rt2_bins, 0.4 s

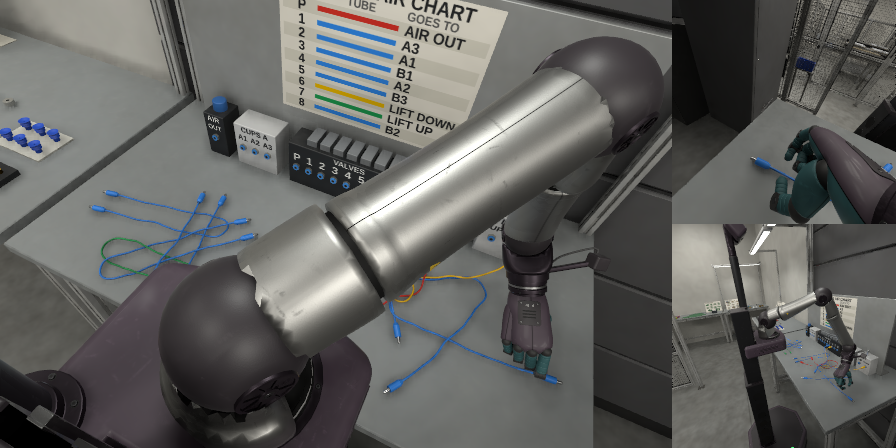R 382 -366 924, 5 -39 -92, -99 -14 1, 13, tips 17 27 106, 17 67 108, 7 44 74, -10 40 66, -21 39 59. Base. Camera -36 -107 1584, 61 22 -76, 42 -91 7

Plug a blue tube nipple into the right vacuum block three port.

0 125 122 121 128 127 126 219 128 128 128 128 128 128 128 128 128 128 128 128 128 128 128 128 128 128
